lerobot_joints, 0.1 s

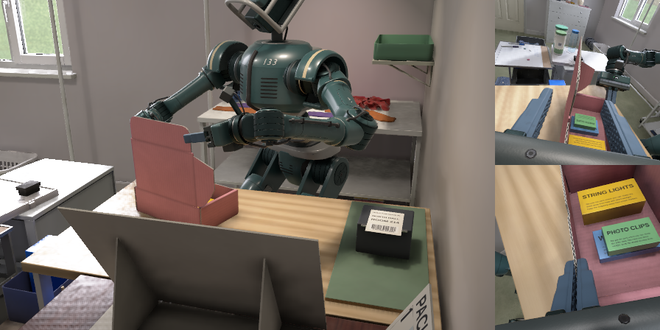R joints 52 27 -58 92 -87 70 -52, 450 17 67, -13 73 -67, 98 18 0, 2. L joints 65 54 -48 68 140 -79 109, 559 261 267, 16 -95 -26, -99 -17 1, 60. Torso joints 298. Base. Camera 1232 1168 594, -63 -70 -34, -74 68 -2
{"right_j1.pos": 52.1, "right_j2.pos": 27.4, "right_j3.pos": -57.8, "right_j4.pos": 92.0, "right_j5.pos": -87.0, "right_j6.pos": 69.8, "right_j7.pos": -52.0, "right_grip.pos": 2, "left_j1.pos": 65.4, "left_j2.pos": 54.1, "left_j3.pos": -47.8, "left_j4.pos": 68.1, "left_j5.pos": 139.5, "left_j6.pos": -79.0, "left_j7.pos": 108.6, "left_grip.pos": 54, "t1.pos": 298.1, "forward.pos": 0.0, "left.pos": 0.0, "turn_left.pos": 0.0}

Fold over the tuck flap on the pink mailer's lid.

{"right_j1.pos": 52.0, "right_j2.pos": 27.4, "right_j3.pos": -57.8, "right_j4.pos": 92.0, "right_j5.pos": -87.0, "right_j6.pos": 69.7, "right_j7.pos": -52.0, "right_grip.pos": 0, "left_j1.pos": 65.3, "left_j2.pos": 53.8, "left_j3.pos": -47.9, "left_j4.pos": 68.3, "left_j5.pos": 139.3, "left_j6.pos": -78.7, "left_j7.pos": 108.7, "left_grip.pos": 18, "t1.pos": 298.1, "forward.pos": 0.1, "left.pos": 0.0, "turn_left.pos": 0.0}
